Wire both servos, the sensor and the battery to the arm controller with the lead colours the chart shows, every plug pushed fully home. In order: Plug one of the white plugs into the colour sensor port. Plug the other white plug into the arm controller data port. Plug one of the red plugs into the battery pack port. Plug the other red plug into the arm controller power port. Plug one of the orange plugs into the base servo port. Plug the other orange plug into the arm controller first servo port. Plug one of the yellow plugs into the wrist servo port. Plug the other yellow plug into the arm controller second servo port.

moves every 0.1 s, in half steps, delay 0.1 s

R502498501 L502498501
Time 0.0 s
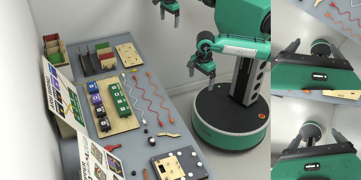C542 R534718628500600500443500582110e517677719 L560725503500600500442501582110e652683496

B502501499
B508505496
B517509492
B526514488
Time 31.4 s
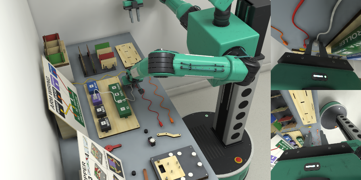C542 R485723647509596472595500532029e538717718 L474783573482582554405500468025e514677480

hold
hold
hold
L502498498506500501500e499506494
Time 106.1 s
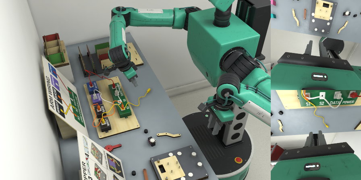C542 R484745529529594515456500590021e467698616 L559724432487599496469500595025e644716411

R531566557525460468500e503494476
R528570553526460471500e505494458
R525566546526462475500e507492446
R521554539522466480500e507502448
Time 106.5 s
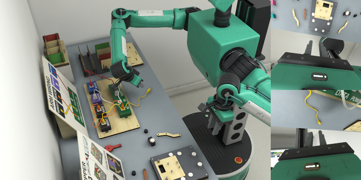C542 R490758542542581540432500573021e467698611 L559724432487599496469500595025e643716411

R514542530519474486500e506514452
R510530520517480489500e507506455
R507518514509488494500e507494467
hold
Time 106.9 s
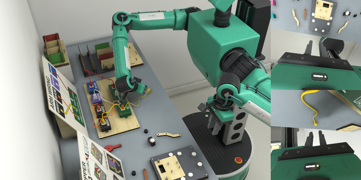C542 R494769549542567562417500556021e469699602 L559724432487599496469500595025e643716411

R501500504500498500500
hold
hold
hold
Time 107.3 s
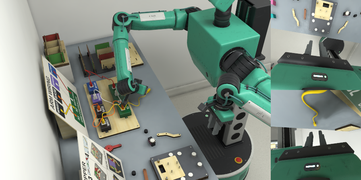C542 R495771551540564565415500552021e469698600 L559724432487599496469500595025e643716411

R508504510
R514512521
R520520533500498500500
R523526537500496500500
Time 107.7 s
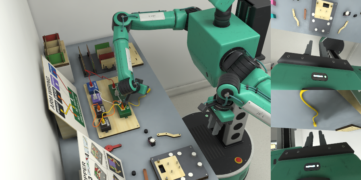C542 R496773553540564565415500552021e469699602 L559724432487599496469500595025e643716411

R521538535500496500500
R517544528500496500500e498522502
R511534517
R505520507500498500500
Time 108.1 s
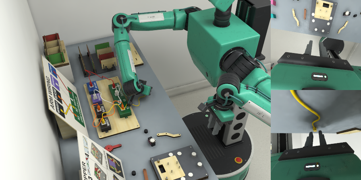C542 R500781560538564567413500549021e468702605 L559724432487599496469500595025e643716411

R502514502
R502512502
hold
R502504502498500500479
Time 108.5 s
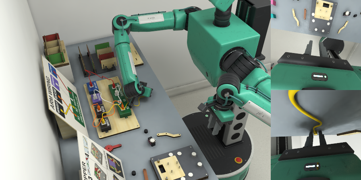C542 R500784560538564567413500549021e468704604 L559724432487599496469500595025e644716411

hold
hold
hold
hold
hold
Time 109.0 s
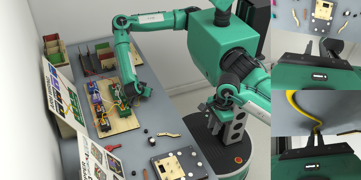C542 R500784560538564567413500549011e468704604 L559724432487599496469500595025e643716411

R502492500
R500480500498500502500
R495462497491502506500
R491448494483506511500e500454531
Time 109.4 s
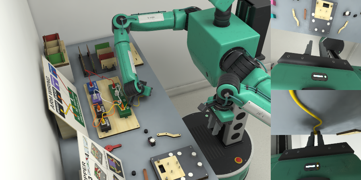C542 R500781559537565566413500549011e468703605 L559724432487599496469500595025e644716411

R482436490474512515500e502438549
R472430486470514518500
R464434478465516523500
R457442473461516529500
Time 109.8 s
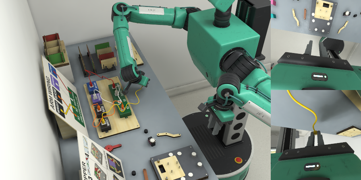C542 R495768556533581549417500556011e468691615 L559724432487599496469500595025e643716411

R451452469459516530500
R450462467461518531500e511462553
R448472465463518533500
R448478465462518535500
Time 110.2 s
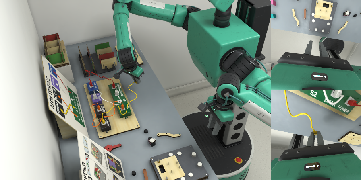C542 R484758549517597520425500566011e470682627 L559724432487599496469500595025e643716411

R448484465462518535500
R448488465464516537500
R448496463467516540500e505488513
R450504463467518540500e504492503
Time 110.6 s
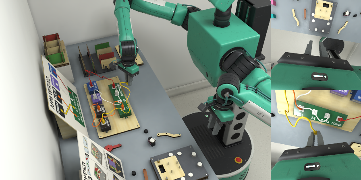C542 R473756541491599492434500575011e472679635 L559724432487599496469500595025e643716411

R454514466469518541500e498502498
R459524471469516541500e496510491
R470532479474514537500e491522484
R482534486479514532500
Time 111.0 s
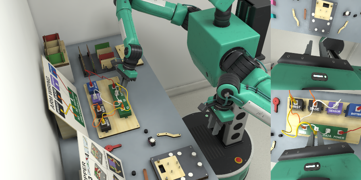C542 R464758534465590476443500582011e472678635 L559724432487599496469500595025e643716411

R491530492485512525500
R498522498488506518500
R500510500494504511500
R500502502497502504500
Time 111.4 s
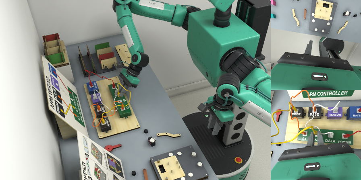C542 R461765532446578468450500586011e470684632 L559724432487599496469500595025e643716411

R502500502
hold
hold
hold
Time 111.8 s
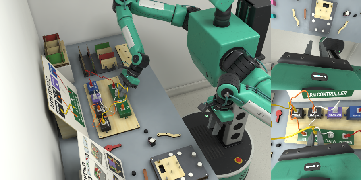C542 R461765532445577468450500587011e470685632 L559724432487599496469500595025e643716411

hold
hold
R499510504
R499520506
R499520506
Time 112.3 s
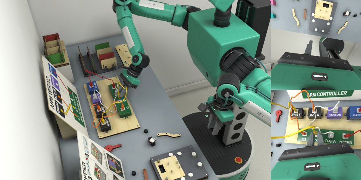C542 R461766532445577468450500587011e469686632 L559724432487599496469500595025e643716411

R499514504
R500510502
R502508502
R502508502
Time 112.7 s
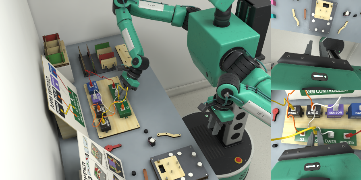C542 R461770532445577468450500587011e469688631 L559724432487599496469500595025e643716411

R502506502
hold
hold
R502502502
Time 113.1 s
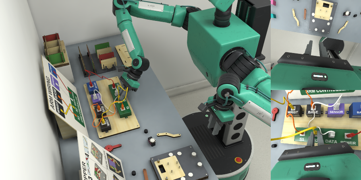C542 R461771532445577468450500587011e469690631 L559724432487599496469500595025e643716411

hold
R502504502
R502510502
R502518502
R502522502
R501524504
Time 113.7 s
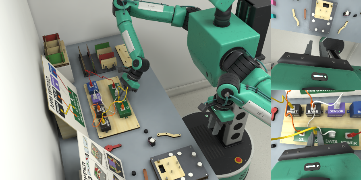C542 R461772532444577468450500587011e468691631 L559724432487599496469500595025e643716411

R501524504
hold
R501510504
R502502502e501492494
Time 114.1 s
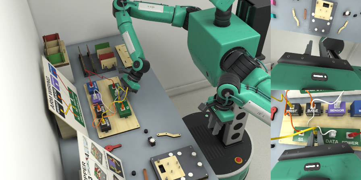C542 R461774532444576467450500587011e468692631 L560724432487599496469500595025e643716411

R502500502
R502498502
hold
hold
hold
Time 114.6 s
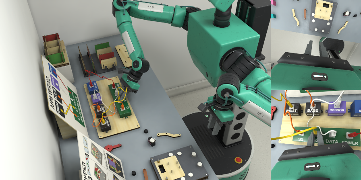C542 R461774532445577468450500587011e468691630 L559724432487599496469500595025e643716411

R502498502500500500514
hold
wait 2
R502496502
R509486508
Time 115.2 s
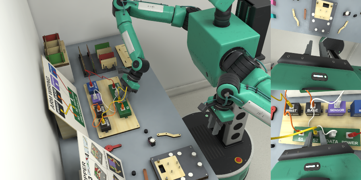C542 R461774532445577468450500587025e468691630 L559724432487599496469500595025e643716411

R518474512
R529460518
R538448524
R551438531
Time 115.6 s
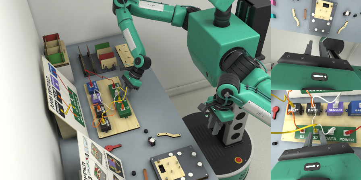C542 R464769534445577468450500587025e469687632 L559724432487599496469500595025e643716411

R562434537
R567434540e520450522
R568438538500500500540e520450521
R559444533500500500540e519458516
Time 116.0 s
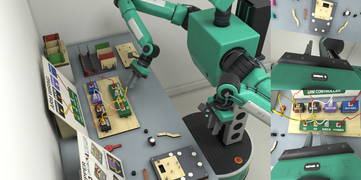C542 R476755541445577468450500587025e473678638 L559724432487599496469500595025e643716411

R550454527500500500533e516466511
R542466525e514472509
R534476523e513480507
R521488517e507490506
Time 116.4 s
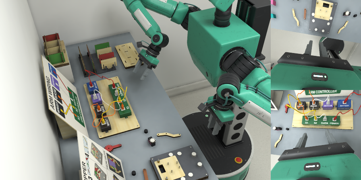C542 R487746547445577468450500587066e476670641 L559724432487599496469500595025e643716411

Re502498500
hold
hold
R502498502
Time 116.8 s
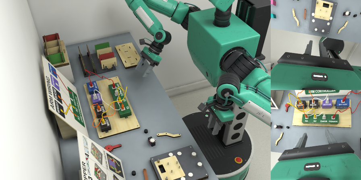C542 R490744549445577468450500587066e477668642 L559724432487599496469500595025e643716411

hold
hold
hold
hold
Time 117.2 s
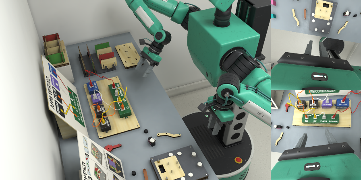C542 R490744549445577468450500587066e477668642 L559724432487599496469500595025e643716411

hold
hold
hold
hold
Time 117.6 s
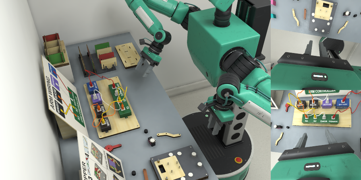C542 R490744549445577468450500587066e477668642 L559724432487599496469500595025e643716411

done
